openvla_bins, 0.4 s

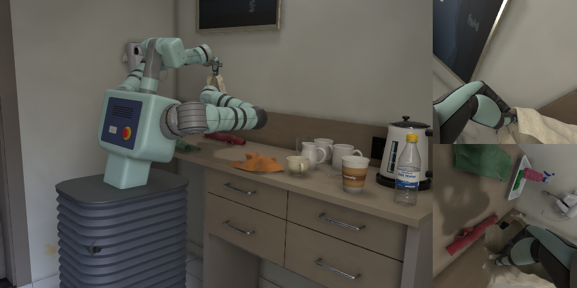R 30 -145 1964, 71 33 62, -63 -8 77, 0, tips 11 33 106, 16 40 105, 3 41 105. L 1 -342 1986, 13 68 72, -27 72 -63, 0, tips 14 -29 105, 15 -39 104, 2 -37 105. Base. Camera 1259, 2 -98 -20

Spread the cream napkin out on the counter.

128 128 128 128 128 128 0 128 129 128 128 127 128 128 128 128 128 128 128 128 128 128 0 128 128 128 128 128 128 128 128 128 128 128 128
